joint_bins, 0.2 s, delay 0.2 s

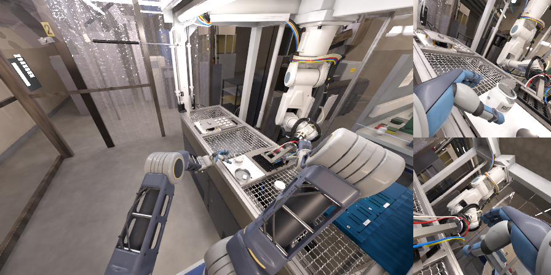R joints 93 33 26 110 -22 -37 1, 455 -725 189, 38 -55 -74, 43 -61 67, 66, tips 13 0 104, 18 78 105, 4 79 105, -10 79 102. L joints -32 62 11 78 122 43 -72, 665 -433 74, -41 -87 -27, -91 42 0, 81, tips 12 8 104, 18 -88 105, 4 -88 105, -10 -88 102. Torso joints 552. Camera 143 -38 659, 75 -35 -56, -42 -91 0

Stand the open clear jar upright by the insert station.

128 128 128 128 128 128 128 210 128 128 128 128 128 128 128 128 128 128 128 128 128 110 122 131 100 114 151 255 128 128 128 128 128 128 128 128 128 128 128 128 128
